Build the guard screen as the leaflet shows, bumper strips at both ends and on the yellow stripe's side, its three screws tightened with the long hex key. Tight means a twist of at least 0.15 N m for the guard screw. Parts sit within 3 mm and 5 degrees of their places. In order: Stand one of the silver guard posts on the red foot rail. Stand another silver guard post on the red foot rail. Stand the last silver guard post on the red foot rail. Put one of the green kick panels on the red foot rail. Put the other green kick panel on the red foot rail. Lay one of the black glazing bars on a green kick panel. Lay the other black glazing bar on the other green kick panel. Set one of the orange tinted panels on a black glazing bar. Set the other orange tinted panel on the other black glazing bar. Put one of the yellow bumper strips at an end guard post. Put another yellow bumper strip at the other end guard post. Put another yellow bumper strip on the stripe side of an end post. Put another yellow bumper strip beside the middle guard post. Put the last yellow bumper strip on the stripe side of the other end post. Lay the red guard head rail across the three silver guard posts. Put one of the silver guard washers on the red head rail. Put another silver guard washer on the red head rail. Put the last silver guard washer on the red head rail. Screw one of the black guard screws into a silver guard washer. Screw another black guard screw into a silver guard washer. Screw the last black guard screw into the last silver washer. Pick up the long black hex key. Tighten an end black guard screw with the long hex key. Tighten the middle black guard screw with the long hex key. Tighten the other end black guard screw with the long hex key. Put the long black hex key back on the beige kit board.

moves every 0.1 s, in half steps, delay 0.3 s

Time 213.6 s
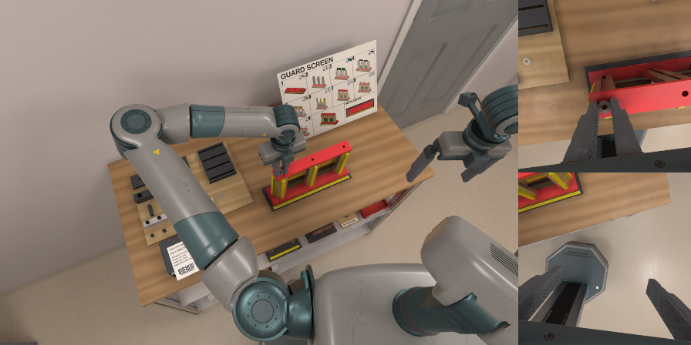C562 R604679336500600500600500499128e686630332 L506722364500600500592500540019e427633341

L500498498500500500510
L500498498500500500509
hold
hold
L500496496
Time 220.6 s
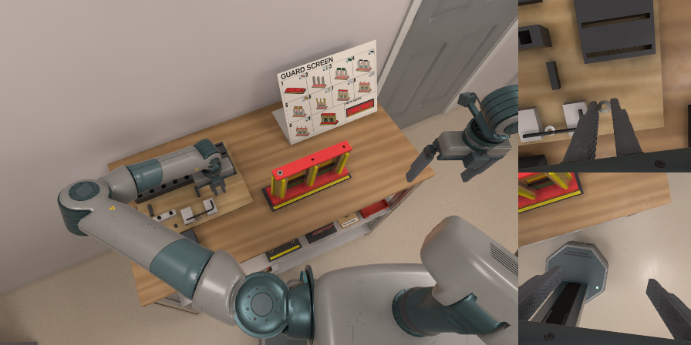C562 R603679336500600500600500499128e686630332 L451757364501600500591499541019e396654308

L552392504
L582418507
L606444511e551456582
L620462513e565456596
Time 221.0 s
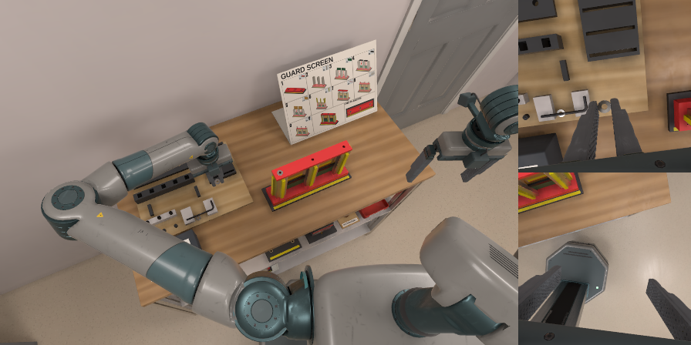C562 R603679336500600500600500499128e686630332 L453735364501600501591499541019e395647304

L624472513500502500500
L624476511
L624476511
L624476511e587472587
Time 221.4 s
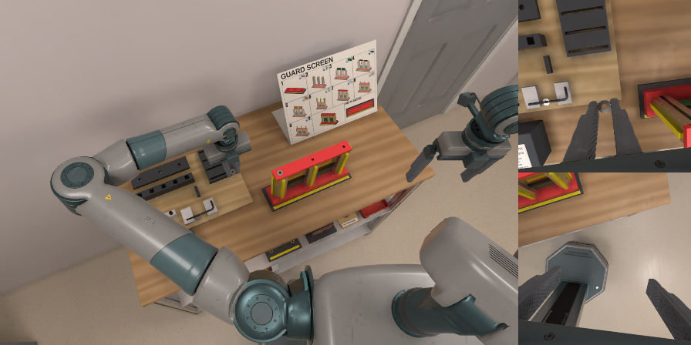C562 R603679336500600500600500499128e686630332 L470724366500600500591500541019e403640316

L624476511e595468583
L622476511e599468577
L622476513
L622476513
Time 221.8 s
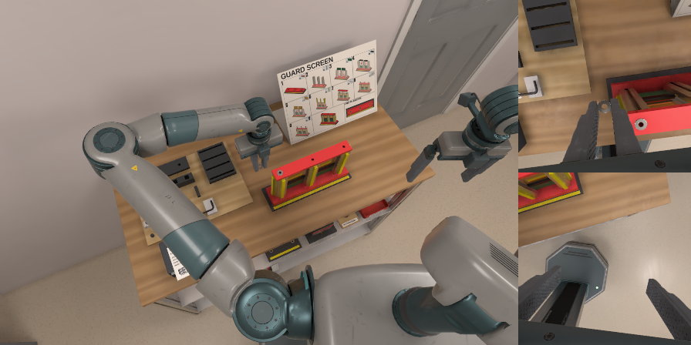C562 R603679336500600500600500499128e686630332 L495719369500600500592500540019e422632337

L622478511
L616490511
L604504509
L570522506
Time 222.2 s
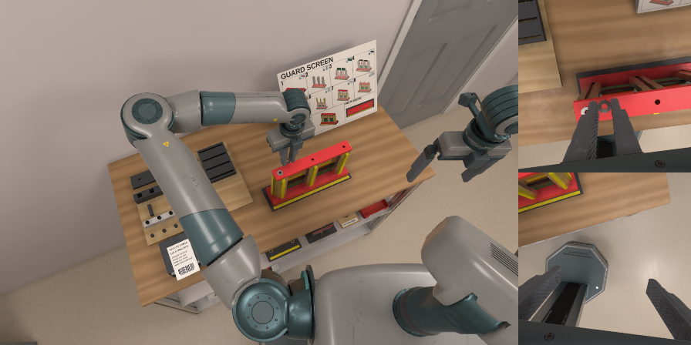C562 R604679336500600500600500499128e686630332 L514715371500600500592500540019e436628346

L536530502e538512520
L510524498e516512510
L500510498
L498502498500500500500
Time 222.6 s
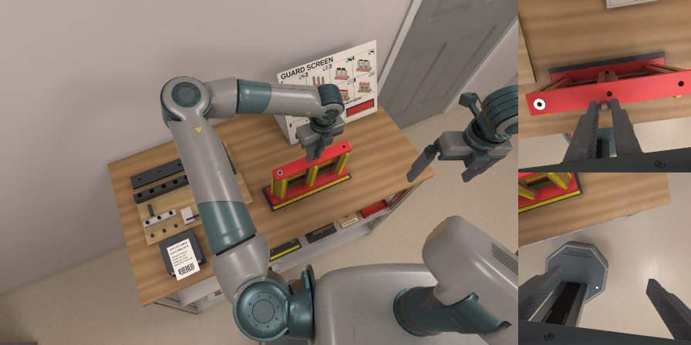C562 R604679336500600500600500499128e686630332 L533716373499600500592501540019e453628355

hold
L498498498
L498498498
hold
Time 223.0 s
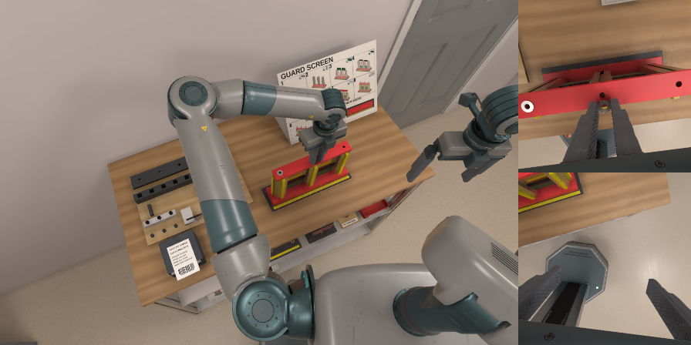C562 R604679336500600500600500499128e686630332 L535719373500600500592500540019e454629356

L496498498
L494498496
hold
hold
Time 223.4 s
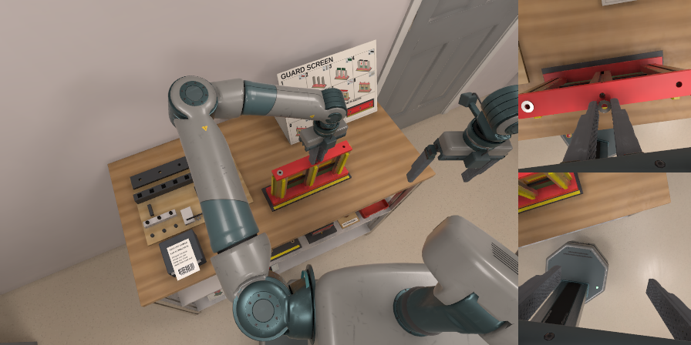C562 R604679336500600500600500499128e686630332 L535719373500600500592500540019e455629356

hold
L496504504
L494510510
L492514514
L494514512
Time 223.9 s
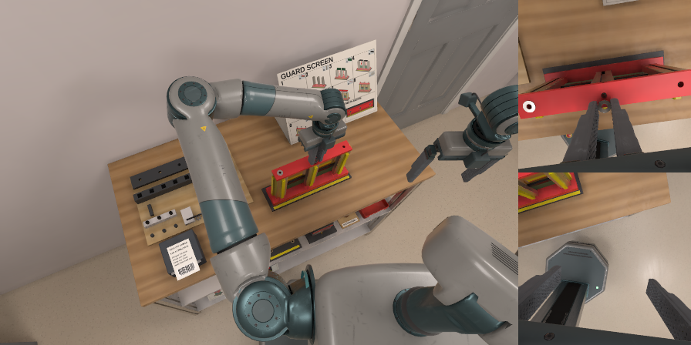C562 R604679336500600500600500499128e686630332 L534719373500600500592500540019e454629356

L496512506
L498510500
hold
hold
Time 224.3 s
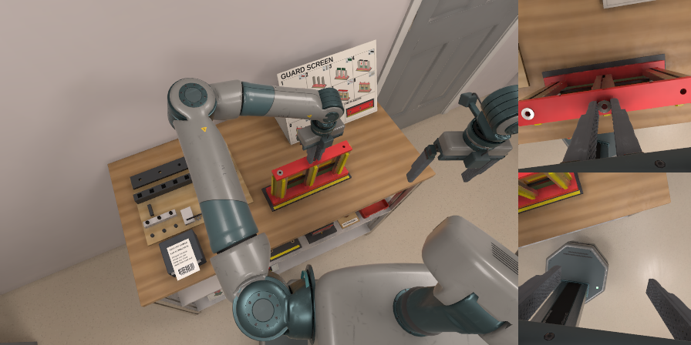C562 R604679336500600500600500499128e686630332 L533721376500600500591500540019e454631356

hold
L498498498502500500510
L498498498502500500509
hold
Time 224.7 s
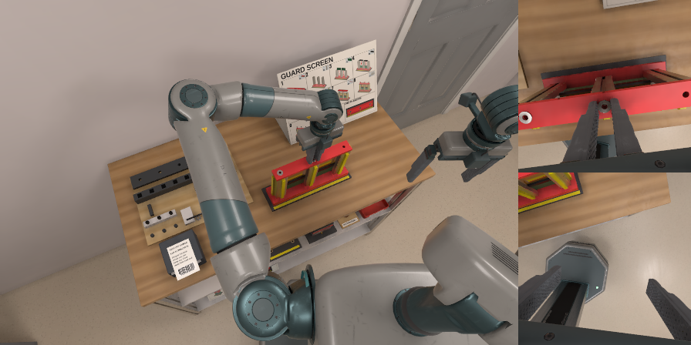C562 R604679336500600500600500499128e686630332 L533723376500600500592500540019e454632357

hold
L498496498
L496482496
L490466494
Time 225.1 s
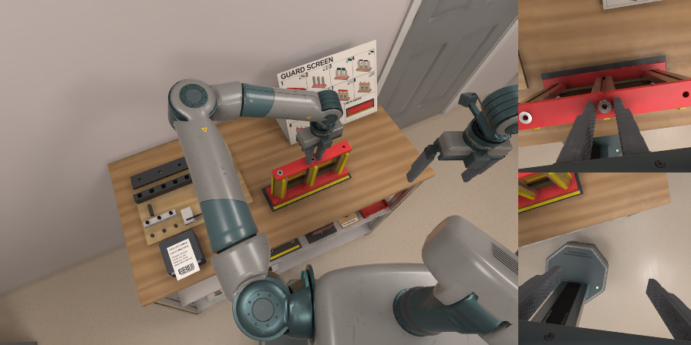C562 R604679336500600500600500499128e686630332 L533723376500600501592500540028e454632357

L460458482
L428462468498500500478
L396480459
L382500453e394504439
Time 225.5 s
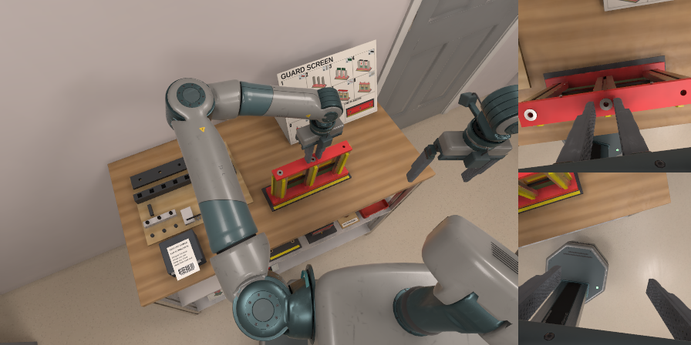C562 R604679336500600500600500499128e686630332 L532719376500600501592500540028e453630356

L376514451500500500500e386514429
L376516451e389520423
L376516451e389526415
L378516451e399528411
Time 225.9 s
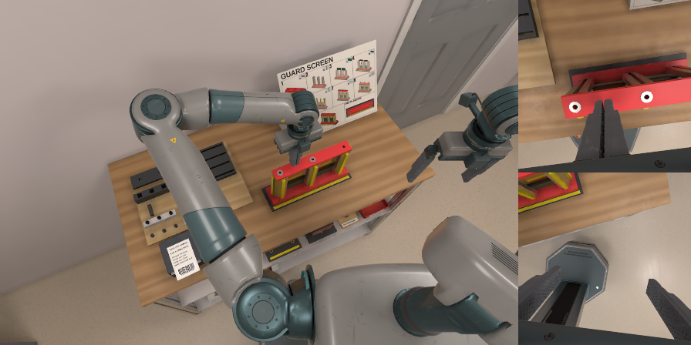C562 R604679336500600500600500499128e686630332 L514716369500600501592500540002e437629347

L378518451e399532401
L378518451e407534395
L378516451
L378516451
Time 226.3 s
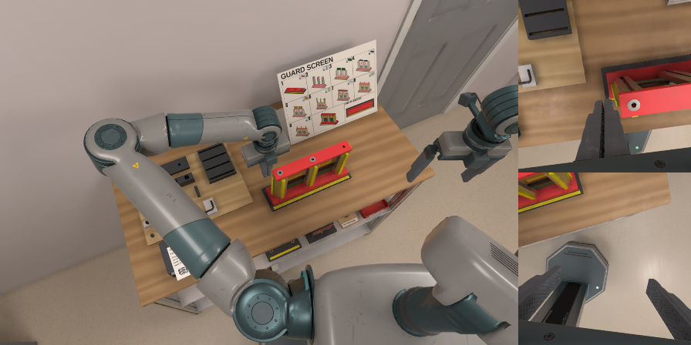C562 R604679336500600500600500499128e686630332 L492720361500600501592499540002e416633332

L378516449
L378518449
L380516451
L380520451
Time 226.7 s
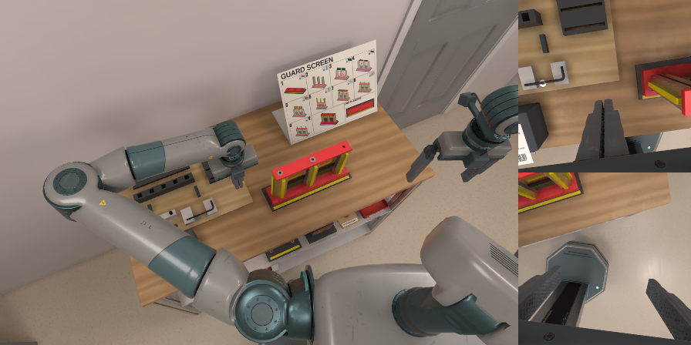C562 R603679336500600500600500499128e686630332 L469723352501600501592499540002e399640310

L384532455
L396552457
L424580469
L452604480
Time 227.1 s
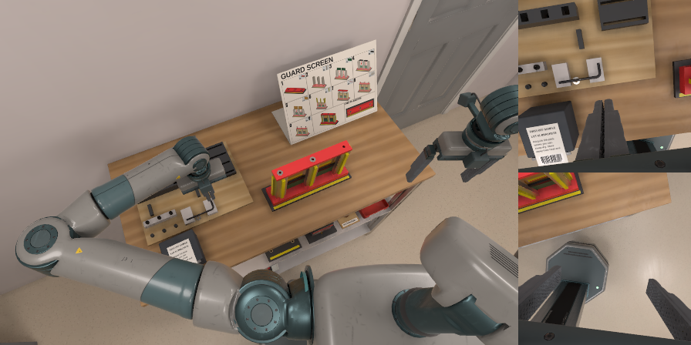C562 R603679336500600500600500499128e686630332 L447727344501600501592499540002e388650285

L478620490
L492620496
L502596496
L502566498
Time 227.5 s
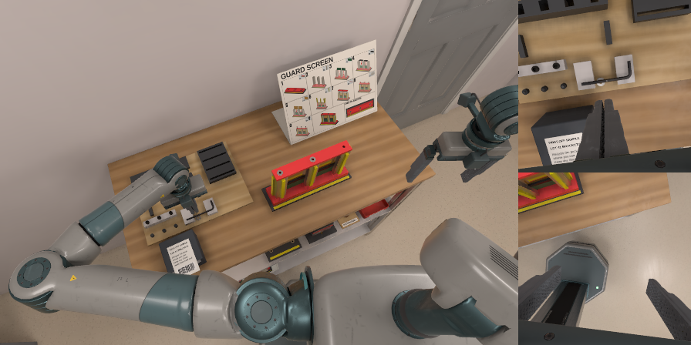C562 R603679336500600500600500499128e686630332 L433742339500600500592500540002e385658270

L502532498
L502512498
hold
hold
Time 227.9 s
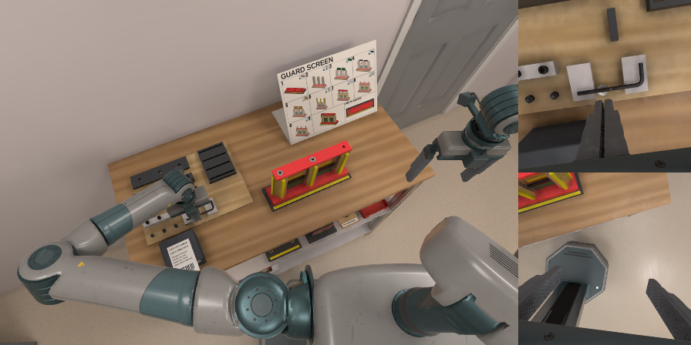C562 R603679336500600500600500499128e686630332 L433759338500600500592500540002e386659275

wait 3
L504496500
L506496500
hold
hold
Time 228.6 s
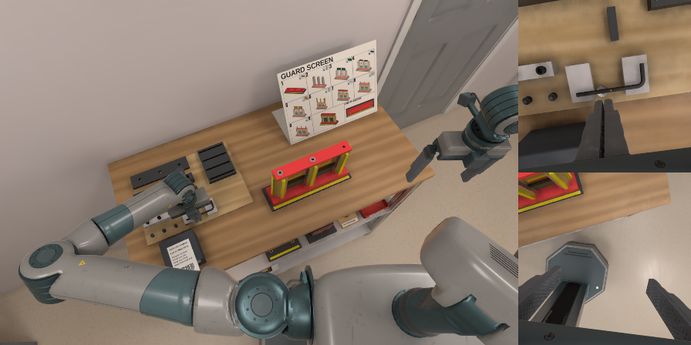C562 R603679336500600500600500499128e686630332 L433760338500600500592500540002e386660275

hold
L498510498
L498524500
L498536500500498500500
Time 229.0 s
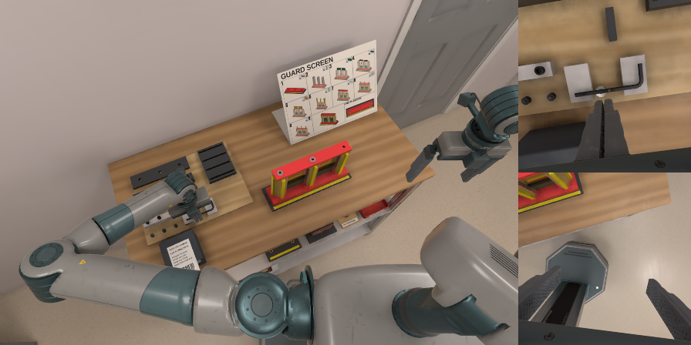C562 R603679336500600500600500499128e686630332 L434760339500600501592500540002e386659276

L500538500
L500530500500500500500
L502520498
hold
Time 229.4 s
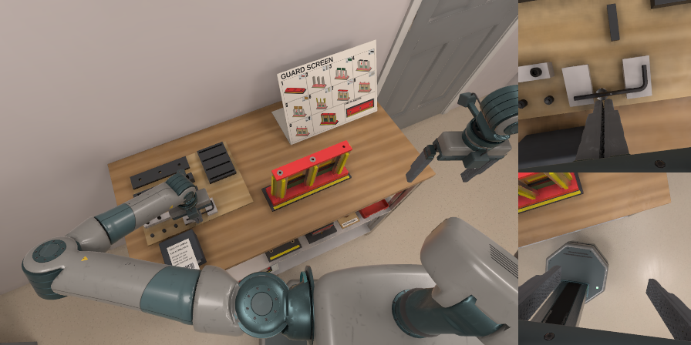C562 R603679336500600500600500499128e686630332 L433765339500600500591500541002e386660277

hold
L506500494
L512500492
L518500490
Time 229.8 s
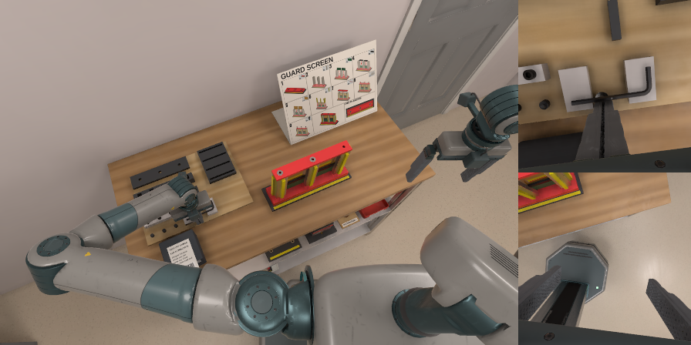C562 R603679336500600500600500499128e686630332 L433768339500600500591500541002e387661279

L520500490
L520500490
L518500490
L512500492
